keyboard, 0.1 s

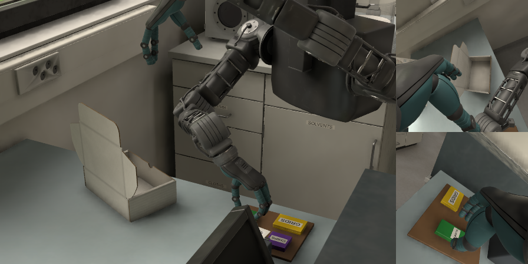R 123 801 1226, 1 100 0, 88 0 -48, 47, tips 15 16 124, 21 78 125, 4 78 125, -12 78 122. L -59 425 1326, 31 95 -8, 92 -33 -23, 96, tips 15 12 123, 21 -106 124, 4 -106 125, -13 -107 122. Base. Camera 859, 0 43 90, 100 1 0

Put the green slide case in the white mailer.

R> a1 f7 x1
